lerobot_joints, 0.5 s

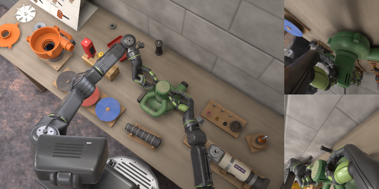R joints 24 36 -41 101 75 -19 70, 517 -35 146, 8 100 -1, 95 -8 -29, 15, tips 16 32 124, 24 61 125, 6 63 125, -10 42 56, -22 42 51. L joints 57 17 -35 45 101 -111 133, 524 73 146, -8 -100 0, 69 -6 72, 16, tips 15 -30 124, 24 -62 125, 6 -61 125, -10 -42 56, -22 -42 51. Torso joints 449. Base. Camera 92 -218 1363, 27 23 -93, 55 -83 -5
{"right_j1.pos": 23.7, "right_j2.pos": 36.2, "right_j3.pos": -40.7, "right_j4.pos": 101.3, "right_j5.pos": 75.0, "right_j6.pos": -19.1, "right_j7.pos": 70.3, "right_grip.pos": 16, "right_thumb_x.pos": 16.2, "right_thumb_y.pos": 31.6, "right_thumb_z.pos": 123.8, "right_index_x.pos": 23.7, "right_index_y.pos": 61.1, "right_index_z.pos": 124.9, "right_middle_x.pos": 6.3, "right_middle_y.pos": 62.7, "right_middle_z.pos": 124.8, "right_ring_x.pos": -10.0, "right_ring_y.pos": 42.3, "right_ring_z.pos": 56.2, "right_little_x.pos": -21.8, "right_little_y.pos": 41.6, "right_little_z.pos": 51.1, "left_j1.pos": 57.2, "left_j2.pos": 17.2, "left_j3.pos": -35.0, "left_j4.pos": 44.6, "left_j5.pos": 101.2, "left_j6.pos": -111.0, "left_j7.pos": 133.0, "left_grip.pos": 17, "left_thumb_x.pos": 14.8, "left_thumb_y.pos": -30.4, "left_thumb_z.pos": 123.9, "left_index_x.pos": 23.9, "left_index_y.pos": -61.8, "left_index_z.pos": 125.2, "left_middle_x.pos": 6.3, "left_middle_y.pos": -61.2, "left_middle_z.pos": 124.8, "left_ring_x.pos": -10.1, "left_ring_y.pos": -41.9, "left_ring_z.pos": 56.2, "left_little_x.pos": -21.9, "left_little_y.pos": -41.6, "left_little_z.pos": 50.8, "t1.pos": 449.2, "forward.pos": 0.0, "left.pos": 0.0, "turn_left.pos": 0.0}

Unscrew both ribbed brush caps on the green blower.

{"right_j1.pos": 23.9, "right_j2.pos": 35.9, "right_j3.pos": -39.8, "right_j4.pos": 101.5, "right_j5.pos": 73.1, "right_j6.pos": -22.2, "right_j7.pos": 75.5, "right_grip.pos": 23, "right_thumb_x.pos": 15.7, "right_thumb_y.pos": 27.4, "right_thumb_z.pos": 124.2, "right_index_x.pos": 23.8, "right_index_y.pos": 65.9, "right_index_z.pos": 125.0, "right_middle_x.pos": 6.3, "right_middle_y.pos": 67.3, "right_middle_z.pos": 125.4, "right_ring_x.pos": -10.0, "right_ring_y.pos": 41.4, "right_ring_z.pos": 56.0, "right_little_x.pos": -21.3, "right_little_y.pos": 41.1, "right_little_z.pos": 51.5, "left_j1.pos": 56.7, "left_j2.pos": 18.5, "left_j3.pos": -36.5, "left_j4.pos": 47.1, "left_j5.pos": 102.2, "left_j6.pos": -108.7, "left_j7.pos": 131.0, "left_grip.pos": 24, "left_thumb_x.pos": 14.8, "left_thumb_y.pos": -25.8, "left_thumb_z.pos": 124.1, "left_index_x.pos": 24.0, "left_index_y.pos": -66.5, "left_index_z.pos": 125.5, "left_middle_x.pos": 6.5, "left_middle_y.pos": -66.0, "left_middle_z.pos": 125.2, "left_ring_x.pos": -10.1, "left_ring_y.pos": -41.6, "left_ring_z.pos": 55.9, "left_little_x.pos": -21.3, "left_little_y.pos": -41.2, "left_little_z.pos": 50.9, "t1.pos": 449.5, "forward.pos": 0.1, "left.pos": 0.0, "turn_left.pos": 0.0}
